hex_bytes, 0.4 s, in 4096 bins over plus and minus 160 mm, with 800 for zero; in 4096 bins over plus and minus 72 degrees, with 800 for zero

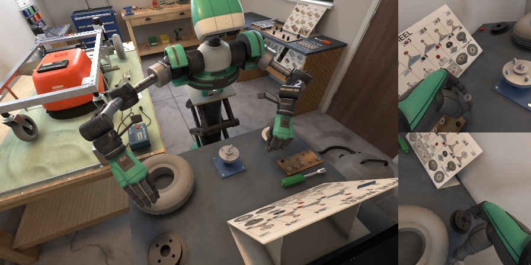R -202 499 302, 0 100 0, 73 0 -68, 96, tips 15 -10 124, 21 99 126, 4 104 126, -12 104 122, -28 102 103. L 239 574 502, -22 98 -1, 14 5 99, 7, tips 15 -31 125, 15 -62 125, 6 -44 73, -10 -40 65, -21 -39 59. Base. Camera 690, -5 69 73, 100 7 0

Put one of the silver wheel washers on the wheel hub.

800800800800800800000800800800800800800800800800800800800800800800C937847F681E7F8775F4A800800800800800800800800800800800800800800800800800800
